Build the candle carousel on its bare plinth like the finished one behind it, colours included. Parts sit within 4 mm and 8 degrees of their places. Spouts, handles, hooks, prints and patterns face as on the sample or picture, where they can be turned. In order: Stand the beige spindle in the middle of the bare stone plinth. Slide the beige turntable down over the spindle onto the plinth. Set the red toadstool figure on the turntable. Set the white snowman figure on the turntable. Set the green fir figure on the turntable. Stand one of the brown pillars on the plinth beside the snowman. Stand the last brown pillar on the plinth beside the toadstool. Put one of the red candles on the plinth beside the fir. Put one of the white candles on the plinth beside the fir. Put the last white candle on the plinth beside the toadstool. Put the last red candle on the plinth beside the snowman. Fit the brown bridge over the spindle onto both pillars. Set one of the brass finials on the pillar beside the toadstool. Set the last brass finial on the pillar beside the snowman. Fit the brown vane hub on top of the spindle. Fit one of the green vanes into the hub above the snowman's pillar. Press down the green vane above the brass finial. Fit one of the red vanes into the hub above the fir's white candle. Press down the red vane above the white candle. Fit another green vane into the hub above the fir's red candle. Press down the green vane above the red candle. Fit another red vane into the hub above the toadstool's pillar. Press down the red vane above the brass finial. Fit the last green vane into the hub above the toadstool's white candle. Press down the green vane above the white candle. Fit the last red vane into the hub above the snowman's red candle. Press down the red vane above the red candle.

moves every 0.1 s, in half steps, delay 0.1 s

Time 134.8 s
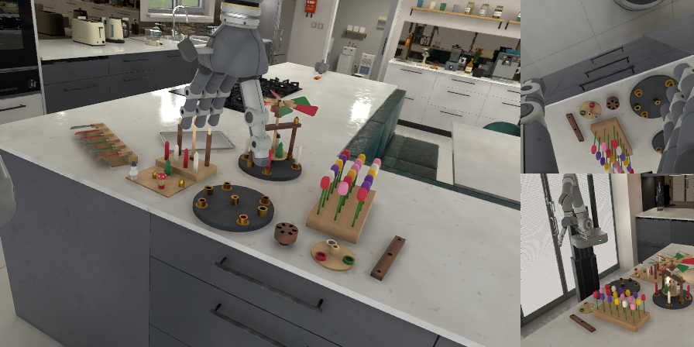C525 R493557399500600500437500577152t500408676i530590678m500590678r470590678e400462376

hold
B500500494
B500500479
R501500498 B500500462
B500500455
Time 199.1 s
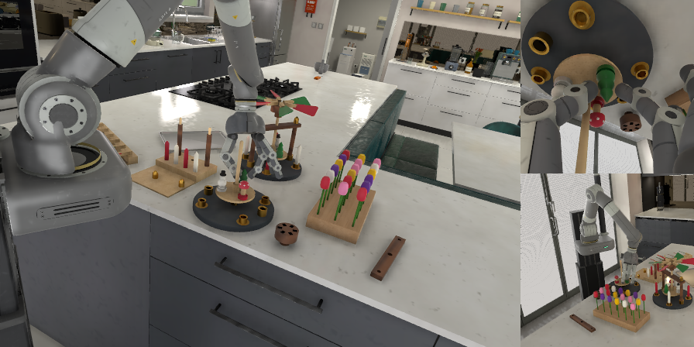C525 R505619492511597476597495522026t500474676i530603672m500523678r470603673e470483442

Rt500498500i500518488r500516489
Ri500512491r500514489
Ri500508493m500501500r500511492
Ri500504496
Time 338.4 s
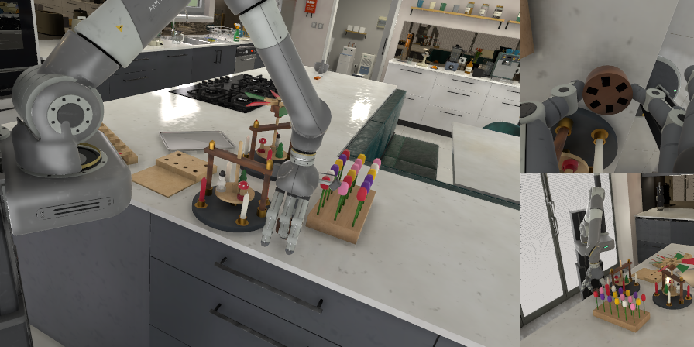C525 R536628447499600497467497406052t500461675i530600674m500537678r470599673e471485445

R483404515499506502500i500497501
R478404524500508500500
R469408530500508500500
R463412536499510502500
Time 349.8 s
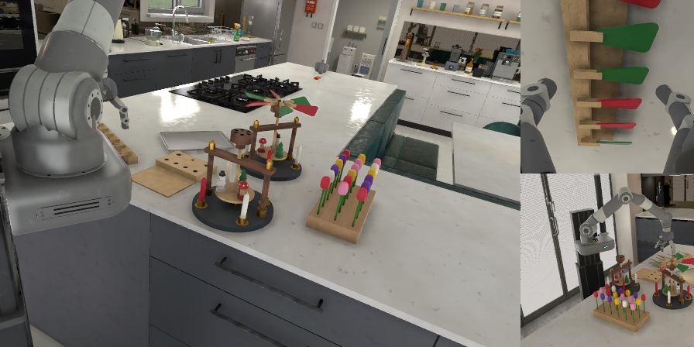C525 R378622556503600503421504439130t500422676i530625657m500575678r470623658e416498483

R498530496
R497542498
R498544499
R499536497
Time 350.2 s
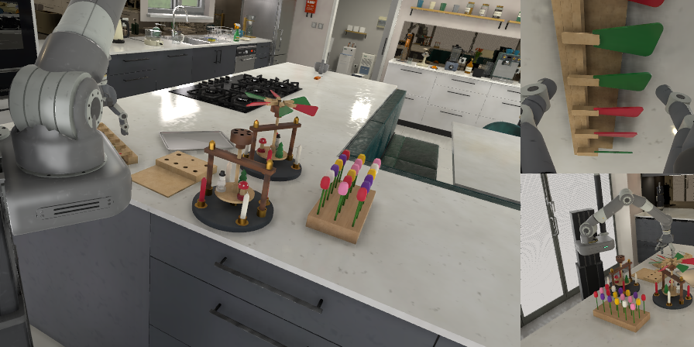C525 R378629556503600502421504439130t500422676i530625657m500575678r470623658e416501485

R501522498
R500512500
hold
hold
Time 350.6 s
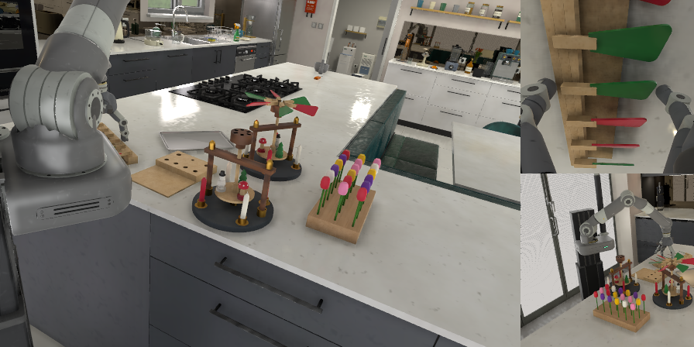C525 R378634556503600502421504439130t500422676i530625657m500575678r470623658e415504487

Rt500504500m500497500
Rt500512500m500489500
Rm500489500
Rt500509500m500490500
R501500498499498502500t500498500m500499500
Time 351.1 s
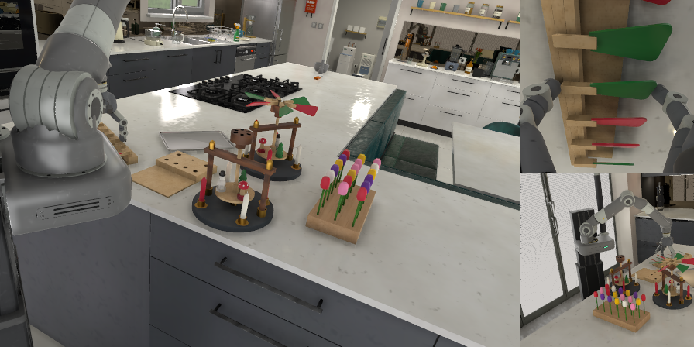C525 R378634556503600503421504439116t500429676i530625657m500568678r470623658e415504487

Rt500501501i500497503m500489501r500499500
Rt500508502i500493506m500480501r500496503
R500500500t500514502i500493506m500474501r500493506
Ri500492506r500493505
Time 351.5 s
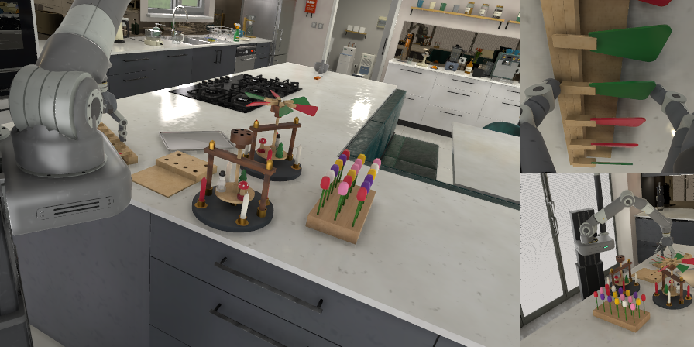C525 R377634555502600502422503438114t500428676i530622659m500566678r470619662e416504487

Rt500518500i500492506m500473499r500495504
Ri500492506r500495503
Ri500492505r500494504
Rt500517501i500492505
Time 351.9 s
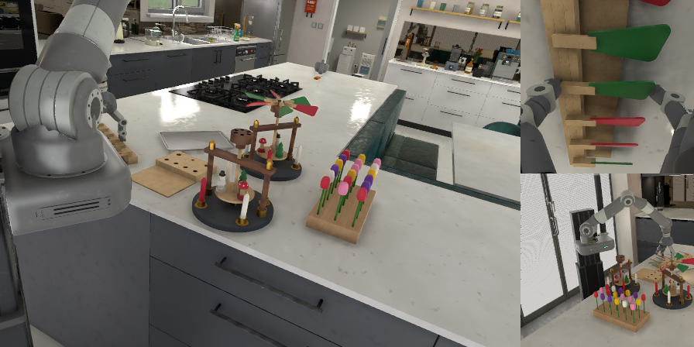C525 R377634555502600502422503438113t500430676i530613667m500565678r470611668e415504487

R500498500i500492505m500472499r500494504
R500486500i500492505
R500470500
R502452501
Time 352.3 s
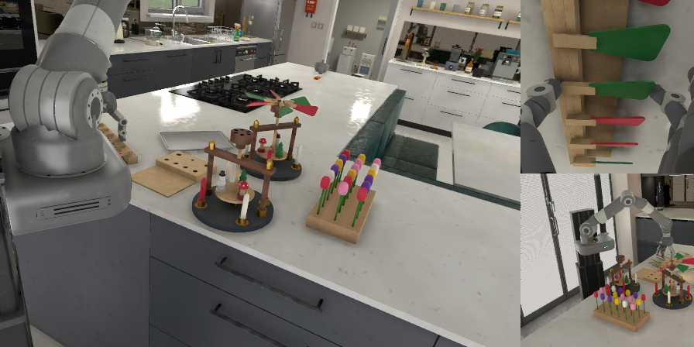C525 R377633556502600502422503438113t500430676i530603673m500566678r470604672e416503486

R508440495500502500500r500501499
R532432480500512500500
R561430460500524500500r500500499
R579432451499528502500r500498501
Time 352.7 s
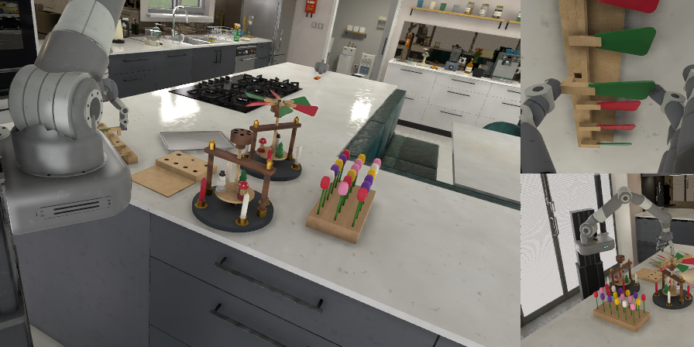C525 R382619553502600503418503443113t500429676i530600675m500565678r470604672e420491477

R585436448497530501500r500496502
R585442448497530501500r500495503
R585444448497530501500
R586446446497530501500
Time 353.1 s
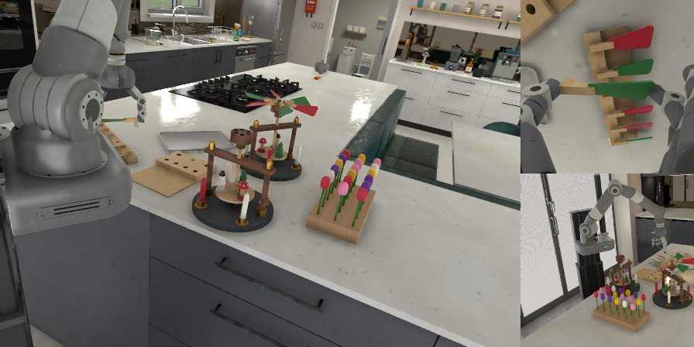C525 R398606543502600502408502460113t500429676i530600675m500565678r470600674e427481466

R585448448497530501500
R585452448497530501500
R585452448498530499500
R585454448498530499500
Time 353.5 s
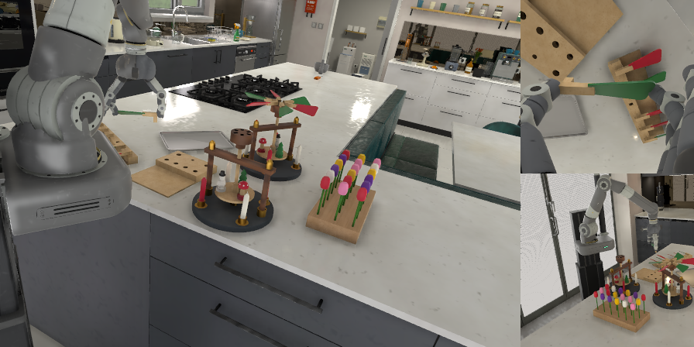C525 R420593530501600501401501485113t500429676i530600675m500565678r470598675e431469445

R584454447497530501500
R586456446499528502500
R588458447499528502500
R588460447497528501500
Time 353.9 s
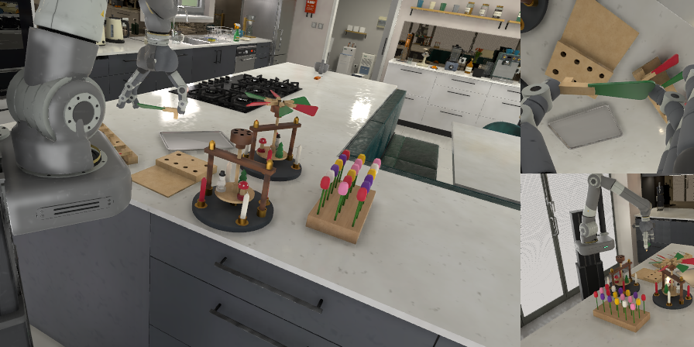C525 R436584519501600501400501505113t500429676i530600675m500565678r470598675e431464434

R588462447498528499500
R588464447498528499500
R589466445497528501500
R590470444499528502500
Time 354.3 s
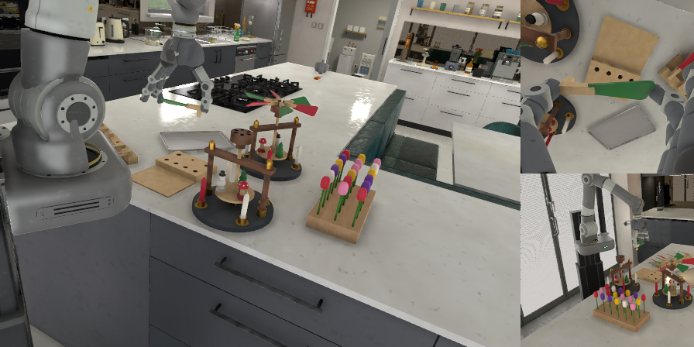C525 R456576507500600501404500526113t500429676i530600675m500565678r470598675e429461423

R591476446500524500500
R585486448498520499500
R575496453498516499500
R551510468
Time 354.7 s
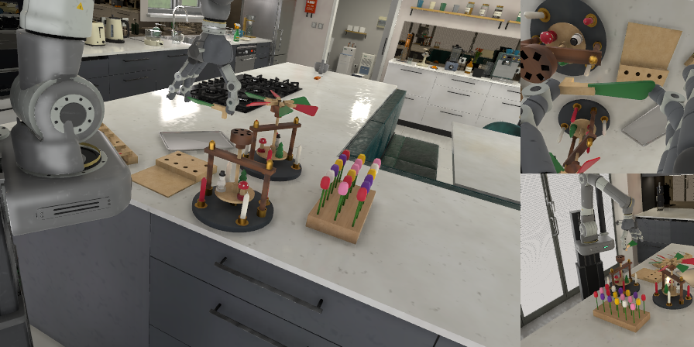C525 R475570495499600501410499544113t500429676i530600675m500565678r470598675e429461418

R527520484
R508516495
hold
R500500500501502498500
